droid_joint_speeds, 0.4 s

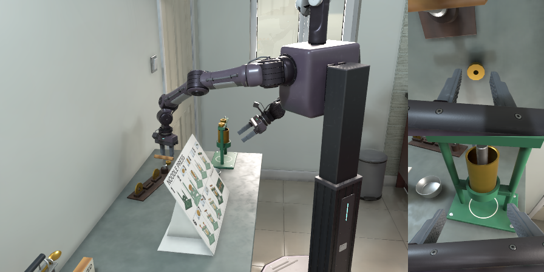R joints 80 24 -128 114 9 -31 -100, 381 124 138, 36 74 -57, 90 -44 0, 93. L joints 80 40 -118 44 -59 18 36, 565 449 42, 0 0 -100, 91 42 0, 42. Torso joints 851. Base. Camera -1018 1196 809, 80 -49 -36, -53 -85 -3

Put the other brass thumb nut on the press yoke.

[0.00, 0.00, 0.00, 0.00, 0.00, 0.00, 0.00, 0.16, -0.15, -0.13, -0.02, -0.24, 0.10, 0.09, -0.04, 0.61, 0.000, 0.000, 0.000, 0.000]
